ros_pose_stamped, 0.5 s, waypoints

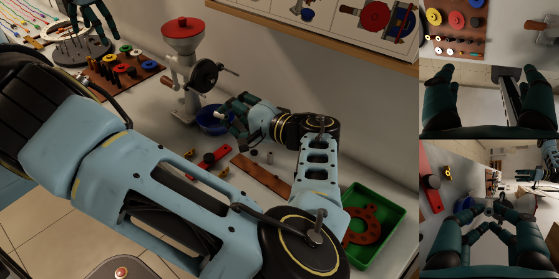R 435 -179 136, 10 97 -23, 3 23 97, 11, tips 19 -14 130, 19 13 131, -19 6 130, -19 -6 130. L 417 252 223, 0 0 -100, 0 -100 0, 112, tips 19 66 131, 19 -66 131, -19 -66 131, -19 66 131. Base. Camera -2 -539 595, 52 51 -69, 64 -76 -8
right_pose: {position: {x: 0.4351, y: -0.1786, z: 0.1365}, orientation: {x: 0.041, y: 0.784, z: 0.618, w: 0.030}}
right_gripper: {position: 0.0106}
right_thumb: {thumb_x: 0.0188, thumb_y: -0.0137, thumb_z: 0.1303}
right_index: {index_x: 0.0186, index_y: 0.0131, index_z: 0.1305}
right_middle: {middle_x: -0.0186, middle_y: 0.0057, middle_z: 0.1303}
right_ring: {ring_x: -0.0186, ring_y: -0.0059, ring_z: 0.1300}
left_pose: {position: {x: 0.4171, y: 0.2523, z: 0.2229}, orientation: {x: 1.000, y: 0.000, z: -0.001, w: 0.000}}
left_gripper: {position: 0.1117}
left_thumb: {thumb_x: 0.0186, thumb_y: 0.0661, thumb_z: 0.1310}
left_index: {index_x: 0.0186, index_y: -0.0661, index_z: 0.1310}
left_middle: {middle_x: -0.0186, middle_y: -0.0661, middle_z: 0.1310}
left_ring: {ring_x: -0.0186, ring_y: 0.0661, ring_z: 0.1310}
base: {forward: 0.0000, left: 0.0000, turn_left: 0.000}

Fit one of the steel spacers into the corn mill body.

right_pose: {position: {x: 0.4466, y: -0.1498, z: 0.1491}, orientation: {x: 0.037, y: 0.708, z: 0.704, w: 0.035}}
right_gripper: {position: 0.0000}
right_thumb: {thumb_x: 0.0188, thumb_y: -0.0080, thumb_z: 0.1283}
right_index: {index_x: 0.0186, index_y: 0.0031, index_z: 0.1268}
right_middle: {middle_x: -0.0186, middle_y: -0.0036, middle_z: 0.1258}
right_ring: {ring_x: -0.0186, ring_y: 0.0031, ring_z: 0.1255}
left_pose: {position: {x: 0.4171, y: 0.2525, z: 0.2228}, orientation: {x: 1.000, y: 0.000, z: -0.001, w: 0.000}}
base: {forward: 0.0000, left: 0.0001, turn_left: 0.000}
